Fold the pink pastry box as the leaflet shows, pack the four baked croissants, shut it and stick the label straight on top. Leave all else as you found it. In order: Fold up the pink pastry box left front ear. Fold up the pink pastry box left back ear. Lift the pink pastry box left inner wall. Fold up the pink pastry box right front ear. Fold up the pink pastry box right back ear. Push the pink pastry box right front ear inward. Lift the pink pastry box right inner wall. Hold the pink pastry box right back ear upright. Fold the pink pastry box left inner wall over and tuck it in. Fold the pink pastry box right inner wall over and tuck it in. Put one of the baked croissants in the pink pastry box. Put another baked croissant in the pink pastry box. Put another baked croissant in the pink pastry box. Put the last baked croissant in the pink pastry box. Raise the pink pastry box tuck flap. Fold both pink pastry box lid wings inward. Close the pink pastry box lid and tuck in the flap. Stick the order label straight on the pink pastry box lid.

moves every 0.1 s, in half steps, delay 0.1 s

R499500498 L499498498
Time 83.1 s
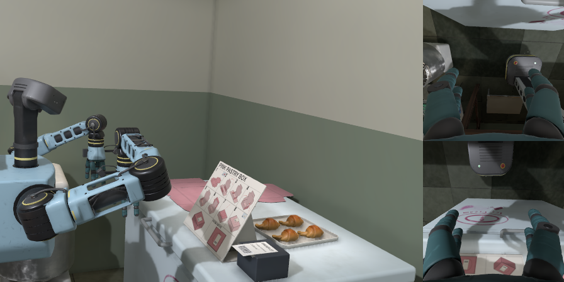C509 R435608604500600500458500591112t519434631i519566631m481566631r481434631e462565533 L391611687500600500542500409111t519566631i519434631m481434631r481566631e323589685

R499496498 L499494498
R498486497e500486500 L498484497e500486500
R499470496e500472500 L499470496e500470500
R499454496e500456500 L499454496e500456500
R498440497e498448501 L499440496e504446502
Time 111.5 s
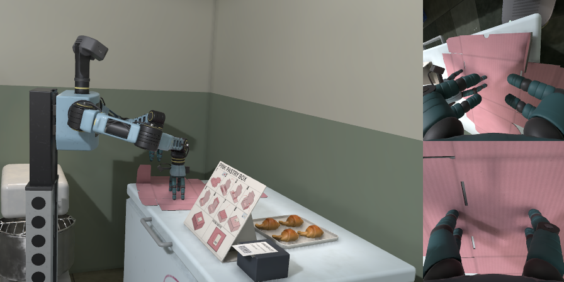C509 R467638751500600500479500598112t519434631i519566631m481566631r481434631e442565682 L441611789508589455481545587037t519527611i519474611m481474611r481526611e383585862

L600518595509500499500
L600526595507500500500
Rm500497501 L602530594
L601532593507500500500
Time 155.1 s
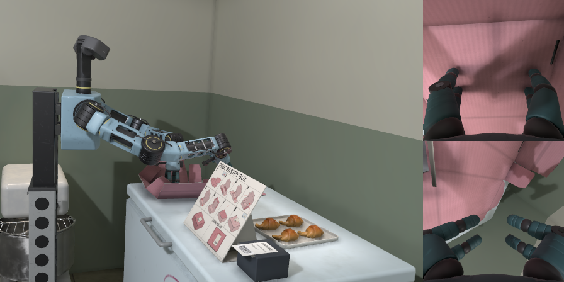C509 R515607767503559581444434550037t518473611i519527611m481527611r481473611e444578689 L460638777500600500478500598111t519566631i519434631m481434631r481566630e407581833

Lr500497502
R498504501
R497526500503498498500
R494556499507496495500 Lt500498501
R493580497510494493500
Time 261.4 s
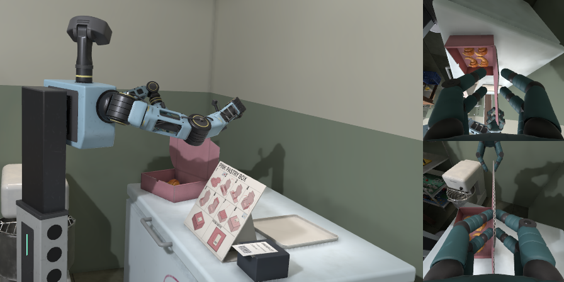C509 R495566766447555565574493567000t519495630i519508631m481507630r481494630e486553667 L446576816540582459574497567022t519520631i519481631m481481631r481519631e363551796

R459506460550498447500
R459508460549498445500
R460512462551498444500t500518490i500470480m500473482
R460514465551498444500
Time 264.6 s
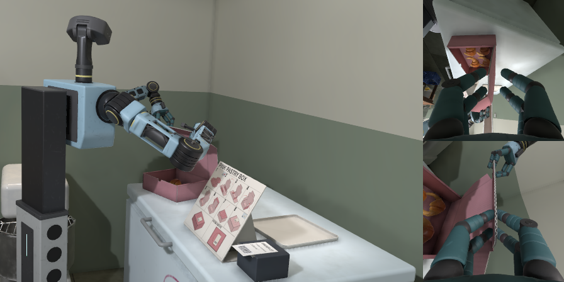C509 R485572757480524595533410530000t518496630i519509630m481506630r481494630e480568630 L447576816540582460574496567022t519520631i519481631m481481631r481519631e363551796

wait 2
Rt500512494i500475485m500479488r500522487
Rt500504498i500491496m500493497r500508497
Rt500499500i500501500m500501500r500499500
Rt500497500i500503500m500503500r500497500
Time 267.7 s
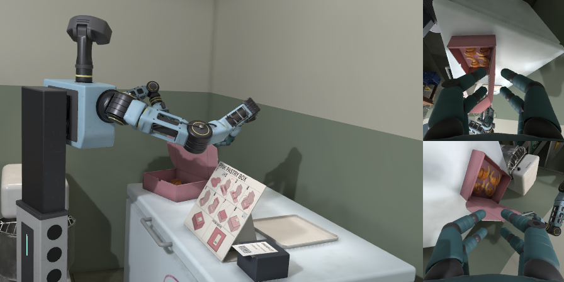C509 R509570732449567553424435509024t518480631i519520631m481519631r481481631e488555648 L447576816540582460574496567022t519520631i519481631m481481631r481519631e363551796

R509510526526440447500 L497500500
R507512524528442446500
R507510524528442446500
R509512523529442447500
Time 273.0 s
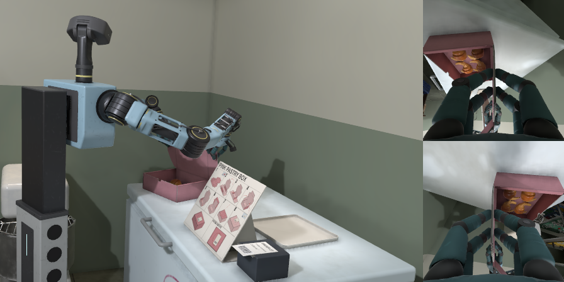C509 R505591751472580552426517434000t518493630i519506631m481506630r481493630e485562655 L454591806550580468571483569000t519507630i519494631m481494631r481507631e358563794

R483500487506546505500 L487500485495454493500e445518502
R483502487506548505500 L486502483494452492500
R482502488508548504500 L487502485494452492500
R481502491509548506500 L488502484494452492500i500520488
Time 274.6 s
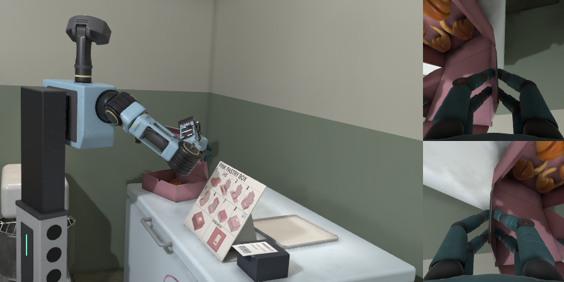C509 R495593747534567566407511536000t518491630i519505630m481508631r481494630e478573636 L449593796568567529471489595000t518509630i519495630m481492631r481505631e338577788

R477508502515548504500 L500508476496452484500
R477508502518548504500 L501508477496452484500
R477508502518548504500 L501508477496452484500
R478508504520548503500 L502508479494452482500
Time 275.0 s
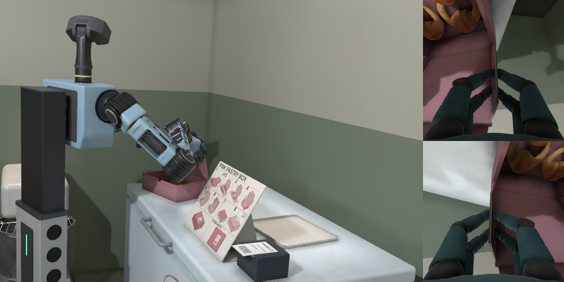C509 R492594747550562560420505560000t518491630i519505630m481508631r481494630e474580640 L449595793564562545446494584000t518509630i519495630m481492631r481506631e342584782

R479508505520548503500 L502508479494452482500
R477514499522542496500 L496514478501460477500
R472524488528530487500 L486524473511470470500
R469534478533518477500 L476534470522482465500
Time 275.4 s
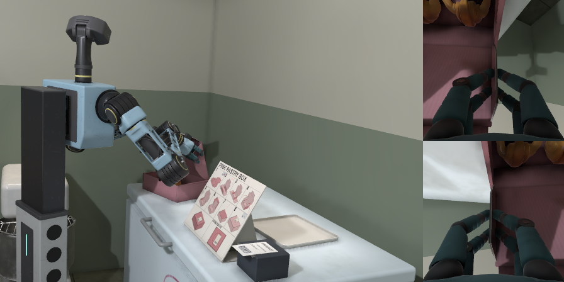C509 R489596747564556553438498578000t518491630i519505630m481508631r481494630e468587647 L449596790557556560427502568000t518509630i519495630m481492631r481505631e348589775

R467540472535508470500 L471540469528490463500
R469546471536504467500 L469546471532496462500
R471550474536500464500 L470550472533500464500m500524486r500481489
R473554475535500463500 L473554475533500464500
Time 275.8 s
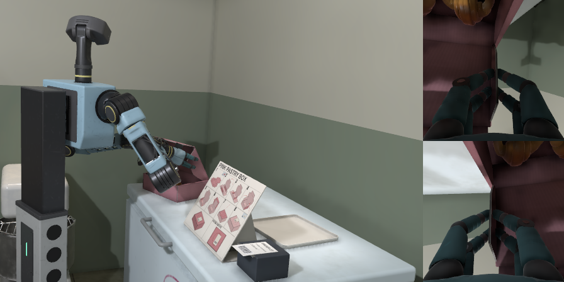C509 R484602743574534557441492581000t518491630i519505630m481508631r481495630e462591639 L445602785563534570424508564000t518509630i519495630m481492631r481505631e340594770

R476556477535500463500 L475556479533502464500
R479548481528498470500 L480548482528502470500
R486532488519498482500 L486532488518502480500
L493516493
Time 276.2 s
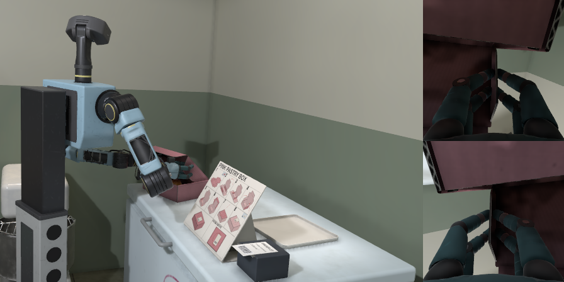C509 R480609740579509561440489579000t518491630i519505630m481508631r481495630e456594634 L442609782567509574426510566000t518509630i519495630m481492631r481505631e333596766

hold
hold
Rm500478488r500516491
hold
hold
R500498500
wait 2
R500498500t500507497i500490495m500488495r500508496
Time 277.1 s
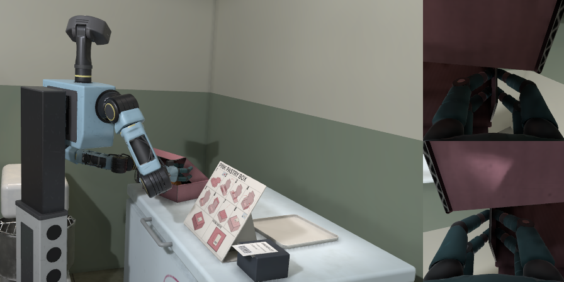C509 R480610740578506562439489578000t518491630i519505630m481508631r481495630e455594633 L441610782567506574426511567000t518509630i519495630m481492631r481505631e332596765

Rt500499500i500499500m500501500r500501500 Li500517490m500525485
Rt500498500i500502500m500502500r500498500
R500500500500500500500t500497500i500504500m500504500r500496500
Rt500491500i500514500m500510500r500488500
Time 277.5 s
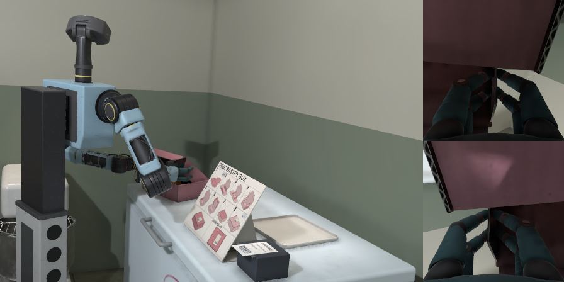C509 R480610740578505562439489578001t518488631i519506631m481510631r481493631e455594633 L441610782567506574426511567000t518509630i519495630m481492631r481505631e332596765

Rt500476499i500525500m500525499r500476500
Rt500479500i500523501m500521500
Rt500487500i500516500m500514500r500484500
Rt500498500
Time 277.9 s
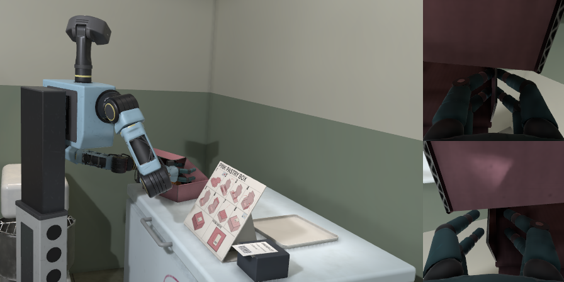C509 R480610740578506562439489578043t518468631i519527631m481530631r481473631e455594633 L441610782567506574426511567000t518509630i519495630m481492631r481505631e332596765

Rm500501500
R487498489499498498500
R470498472497494495500e505490477
R456498455493492490500e505486462
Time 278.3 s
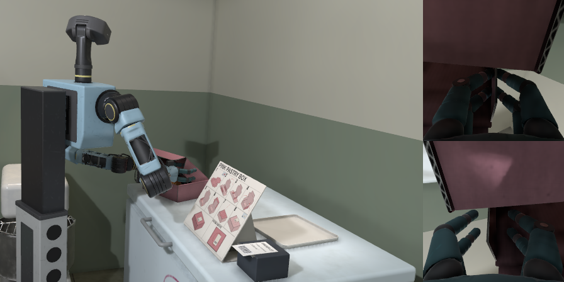C509 R479610740578506562438490578048t518468631i519532631m481532631r481468631e455594633 L441610782567506574426511567000t518509630i519495630m481492631r481505631e332596765

R447500447492490489500e505482455
R461498439489488498500
R490496431482484516500
R519490430475480530500
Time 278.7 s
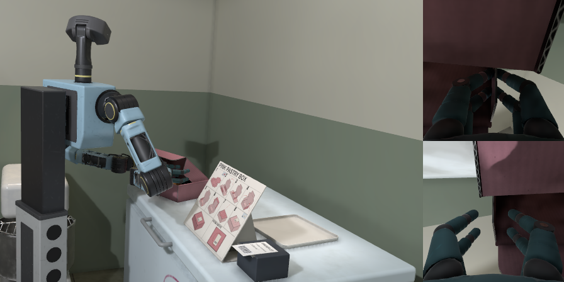C509 R472610730573509567433496574048t518468631i519532631m481532631r481468631e458589622 L441610782567506574426511567000t518509630i519495630m481492631r481505631e332596765

R535484436472474533500
R539478452470466524500 Li499517491m499525485r499481489
R542474472473456510500
R543470489474450499500
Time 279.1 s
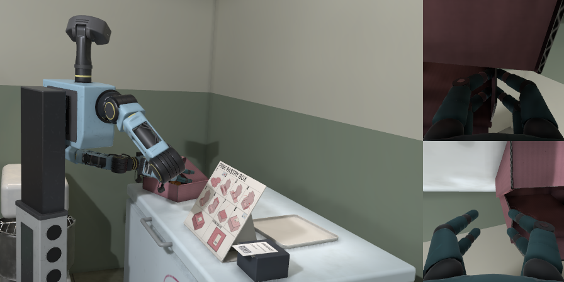C509 R477608721560529574423495564048t518468631i519532631m481532631r481468631e466574612 L441610782567506574426511567000t518509630i519495630m481492631r481506631e332596765

R545468497474446491500
R543468499475446489500
R538468502473444490500
R526466506475448493500
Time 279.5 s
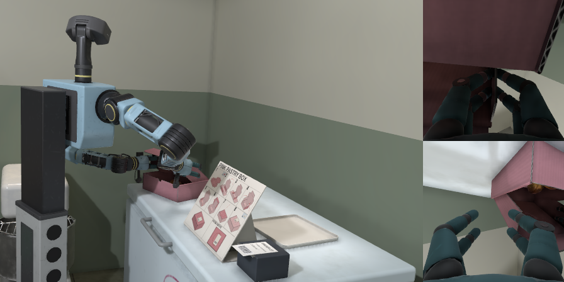C509 R484604721538539584408506538048t518468631i519532631m481532631r481468631e473554606 L441610782567506574426511567000t518508630i519495630m481492631r481506631e332596765

R508464511478452496500
R494464516482458498500
R485464520482460498500
R482466523482460498500
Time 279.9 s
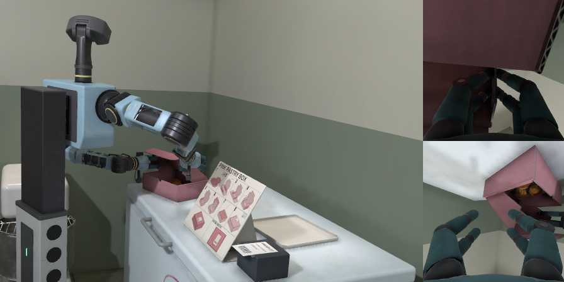C509 R486599723514551585401512509048t518468631i519532631m481532631r481468631e475543605 L441610781567506574426511567000t518508630i519495630m481492631r481506631e332596765

R480466524480458500500
R474464526478452501500
R471460528476448500500
R466458532474444501500
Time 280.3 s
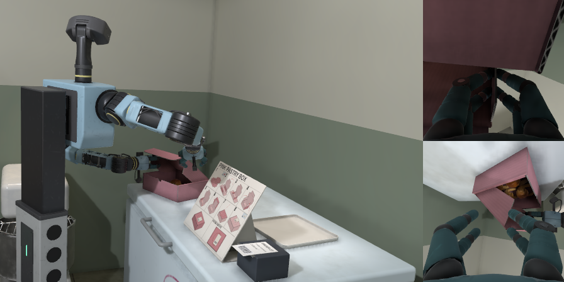C509 R484594726497559580402513487048t518468631i519532631m481532631r481468631e477543607 L441610781567506574426511567000t518508630i519495630m481492631r481506631e332596765

R466456532474442501500
R469456532473442500500
R469456532473444500500
R462458540472446498500e537520614
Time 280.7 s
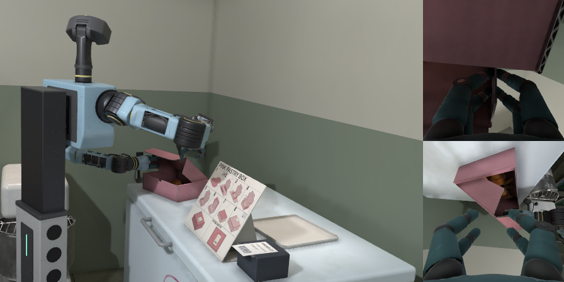C509 R479588731473570566411508455048t518468631i519532631m481532631r481468631e482548617 L441610781567506574426511567000t518508630i519495631m481492631r481506631e332596765

R451462552473450500500e534510630
R432476571476464500500
R414490586483480500500
R403500594487492499500
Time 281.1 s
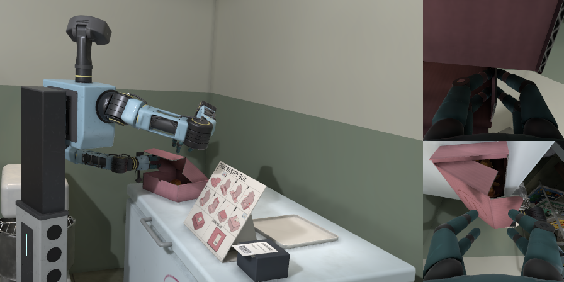C509 R470582740458579546425499433048t518468631i519532631m481532631r481468631e488551637 L441610781567506574426511567000t518508630i519495631m481492631r481506631e332596765

R399506599490498500500
R397508601490500500500
R401510598490500500500e477500622
R415518583491500501500e473500606
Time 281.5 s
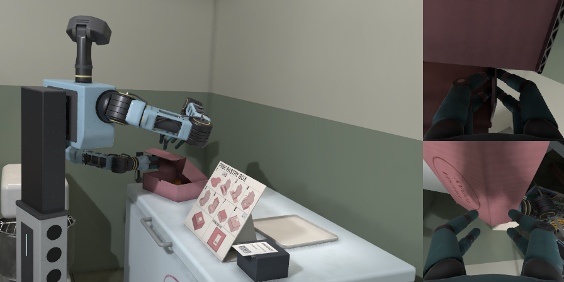C509 R454584756457581539427494432048t518468631i519532631m481532631r481468631e488553658 L441610781567506574426511567000t518508630i519495631m481492631r481506631e332596765

R438528564489502505500e472504581
R465536540490502510500
R487540519489502513500
R496530505
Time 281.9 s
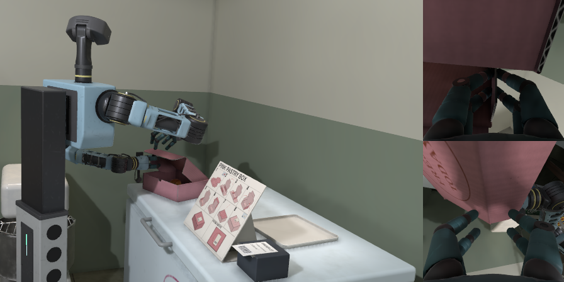C509 R445588767454582534428488432048t518468631i519532631m481532631r481468631e483553673 L441610782567506574426511567000t518508630i519495631m481492631r481506631e332596765

R500518500
hold
hold
hold
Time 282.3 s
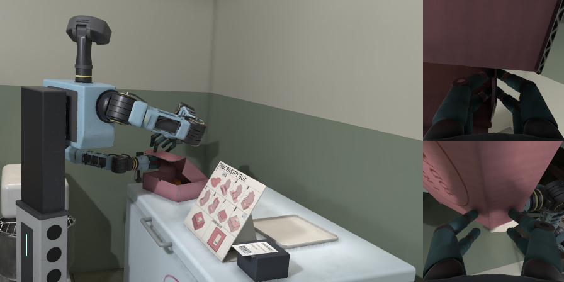C509 R445591767452582532428484433048t518468631i519532631m481532631r481468631e482555674 L441610782567506574426511567000t518508630i519495631m481492631r481506631e332596765

Lt501489495i499513493m499520489r499485492
Lt500496499i500504498m500507497r500495498
Lt500501500i500499500m500499500r500501500
Lt500503500i500497500m500497500r500503500
Lt500505500i500495500m500495500r500505500
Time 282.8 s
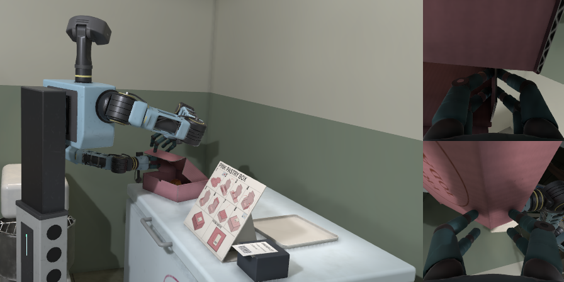C509 R445591767452582532428484433048t518468631i519532631m481532631r481468631e482555674 L441610782567506574426511567000t518510631i519494631m481491631r481507631e332596765

Lt500511500i500487500m500489500r500514500
Lt500512500r500512500
Ri500500501 Lt500507500m500493500r500508500
Lt500501500m500498500
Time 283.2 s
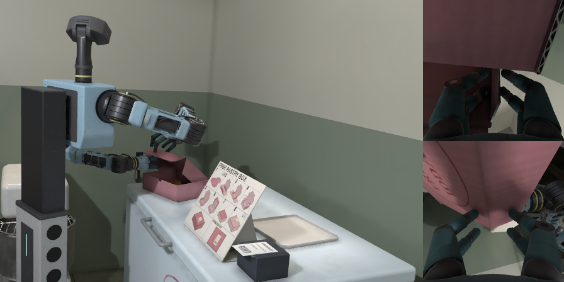C509 R445591767452582532428484433049t518468631i519533631m481532631r481468631e482555674 L441610782567506574426511567022t518522631i519483631m481481631r481518631e332596765

Lt500497500
L497500495
L480500482504504502500
L463500465509506506500
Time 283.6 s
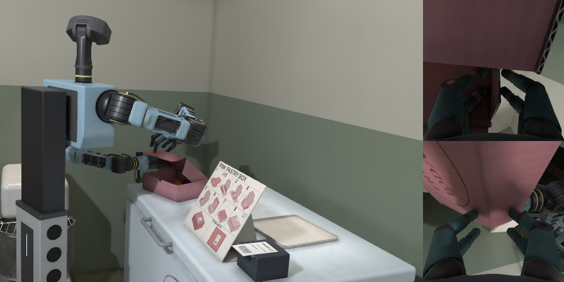C509 R445591767452582532428484433049t518468631i519532632m481532631r481468631e482555674 L441610781567506574426511567023t518520631i519481631m481480631r481519631e332596765

L446500452512508506500
R496500498500500500500i500500499 L441498452510510507500
L433496479493512515500
L428492510477518524500
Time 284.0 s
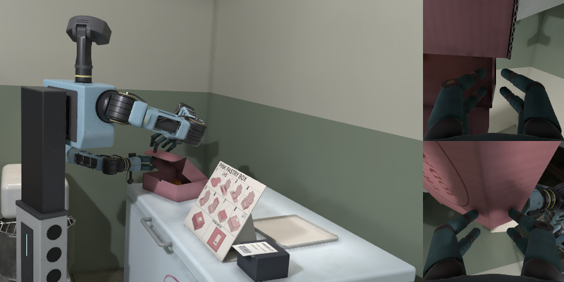C509 R445591767452582532428484433049t518468631i519532631m481532631r481468631e482555674 L433611775571505570429505571023t518520631i519480631m481480631r481519631e326595765

L433486533469524529500
Rt501500500 L444480542472532533500
R499498498 L465474544485540530500
L483470544498548528500
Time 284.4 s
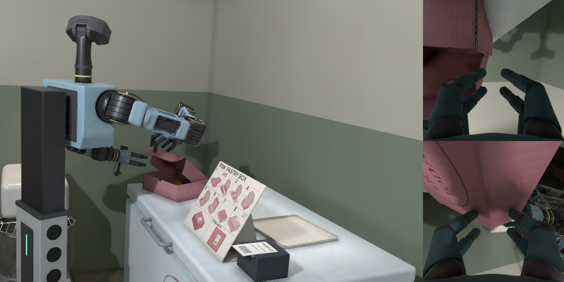C509 R444591767452582532428484433049t519467631i519533631m481532631r481468631e482555674 L423609780577527557439505579023t518520631i519480631m481480631r481519631e312583774

Rt500501500 L495468545509554526500
L500468544511556526500
L504474539510558525500
L504484534509558523500
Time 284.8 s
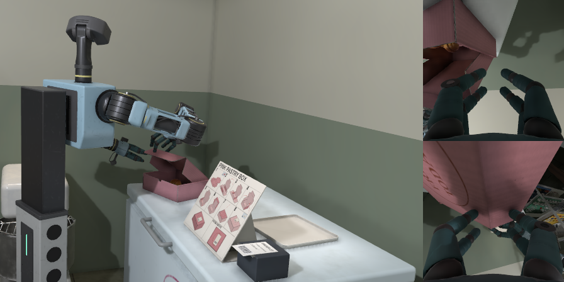C509 R444591767452582532428484433049t519468631i519533631m481532631r481468631e482555674 L422605787586538534465494594023t518520631i519480631m481481631r481519631e305563785

L510502520506558523500
L515514507502558520500
L518520497500550517500
L516518496499544513500
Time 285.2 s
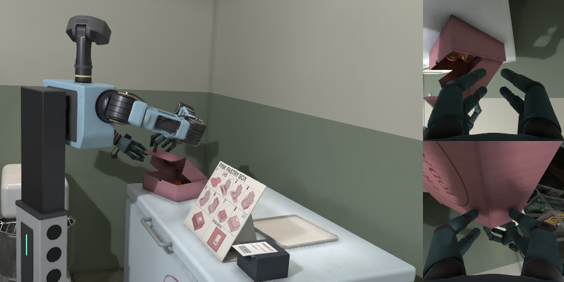C509 R444591767452582532428484433049t519468631i519533631m481532631r481468631e482555674 L424606789587549506499489599023t518520631i519480631m481481631r481519631e304551790

L514518492499538513500
L512518496502534513500
L512518499503532515500
L512518496502532513500
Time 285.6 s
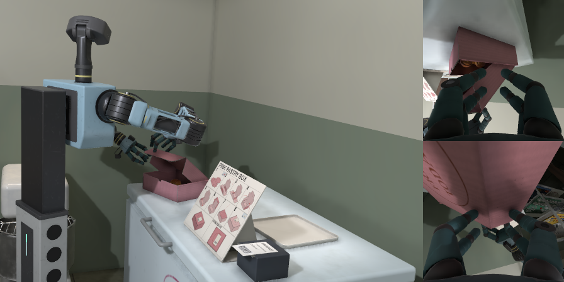C509 R444591767452582532428484433049t519468631i519533631m481532631r481468631e482555674 L426610789582555488521490597023t518520631i519480631m481481631r481519631e311545795

L514516492500536514500
L516520488499544516500
L521526488498552518500e567520518
L523532488500556520500e582524518
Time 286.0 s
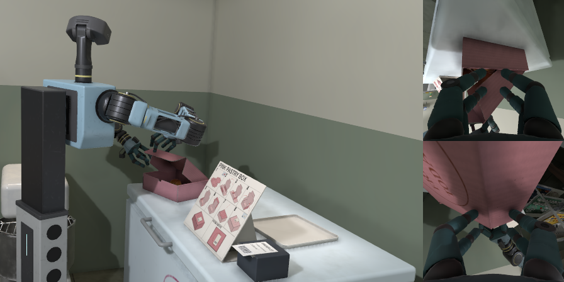C509 R444591767452582532428484433049t519468631i519533631m481532631r481468631e482555674 L428614788571563469545493589023t518520631i519480631m481481631r481519631e320547798

L525532490500556520500e593520517
L522534489500548517500e586524510
L518534487500538514500
L515534487501524509500
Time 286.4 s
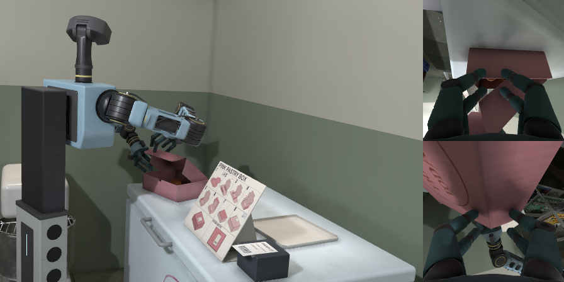C509 R444591767452582532428484433049t519468631i519533631m481532631r481468631e482555674 L432619786555569452567498574023t518520631i519480631m481481631r481519631e331549800

Ri500499500 L511532487
Ri500499501 L507522490
hold
hold
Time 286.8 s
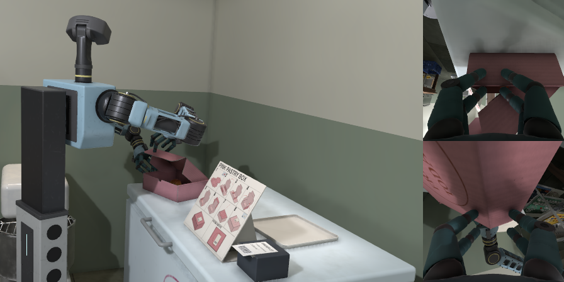C509 R444591767452582532428484433049t519468631i519533631m481532631r481468631e482555674 L433623785549570448573500569023t518520631i519480631m481481631r481519631e338552800

R502502499 L501512494
hold
Ri500500499
R500504497505500494500
R499510496514500485500i500499499 Lm500499501
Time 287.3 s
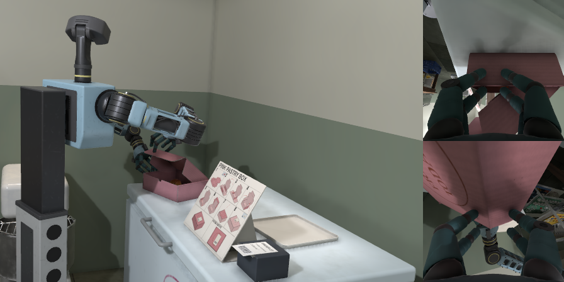C509 R444591767452582532428484433049t519468631i519533631m481532631r481468631e482555674 L433623785550570448572500569023t518520631i519480631m481481631r481520631e338552800

R497516492524498475500
R496520491529498469500t499500500
R497522492531498468500 Lr500501501
R498524494531498468500t500499500i500498500
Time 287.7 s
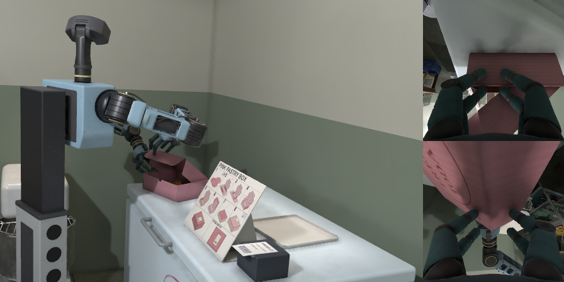C509 R444594767463583542427502431049t518468631i519533631m481532631r481468631e484556671 L433623785550570448572500569023t518520631i519480631m481481631r481520631e338552800

R502528499531498471500
R508536504527500473500t501500500
R514544510522500479500i500496500
R515550511516500484500
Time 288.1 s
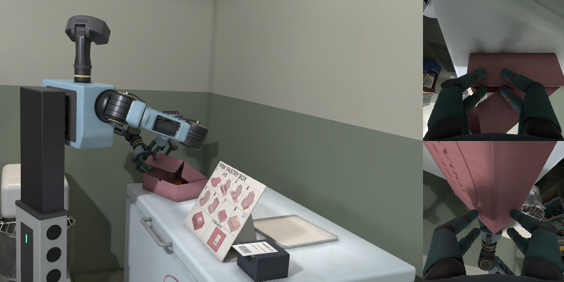C509 R444598767477580555430525433052t519467631i519536631m481532631r481468631e484558666 L433623785550570448572500569023t518520631i519480631m481481631r481520631e338553800

R514546510510500490500i500494500 Lr500500501
Ri500492500
Lm500498501
Ri500491500 Lm500498501
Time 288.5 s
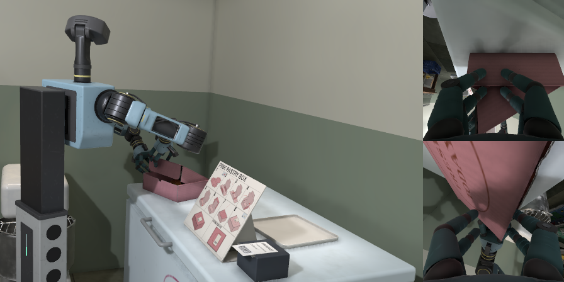C509 R445604768481578559431532435053t519468631i519537631m481532631r481468631e484561664 L433623785550570448572500569023t518520631i519480631m481481631r481520631e338553800

R506504501502500499500i500490500 Lm500498501
Ri500489500 Lm500498502r500500502
hold
Ri500489500
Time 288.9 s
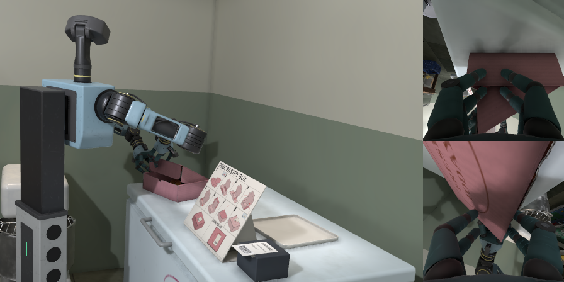C509 R445605768481578559431533435051t519468631i519534631m481532631r481468631e484561664 L433623785550570448572500569023t518520631i519480631m481481631r481519631e338553800

hold
Ri500490499 Lm500497501
hold
Lr500501500
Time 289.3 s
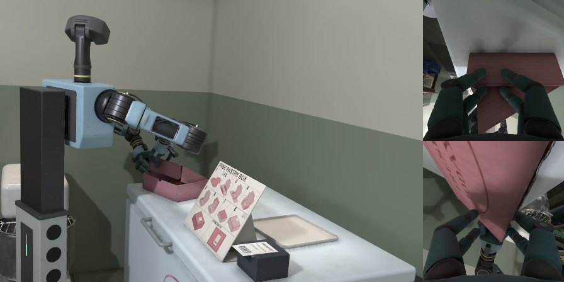C509 R445605768481578559431533435049t519468631i519532632m481532631r481468631e484561664 L433623785550570448572500569023t518520631i519480631m481481632r481519632e338553800

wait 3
Lm500497501r500501500
R503508500504500495500
R499522496511500487500
R495534489518500480500
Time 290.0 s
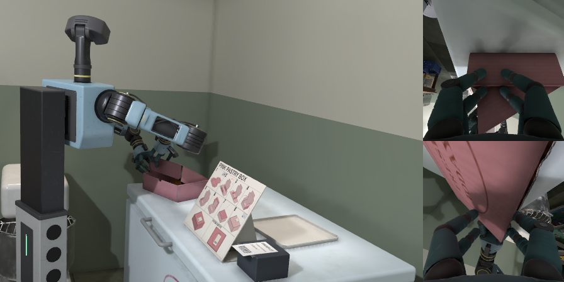C509 R445605768481578560432533435048t519468631i519532631m481532631r481468631e484561664 L433623785550570448572500569023t518520631i519480631m481481631r481520631e338553800

R490540485523500476500i500493498 Lr500501501
R483534480519500482500 Lm500496501
R476522473505500497500i500495499
R468514466493500510500
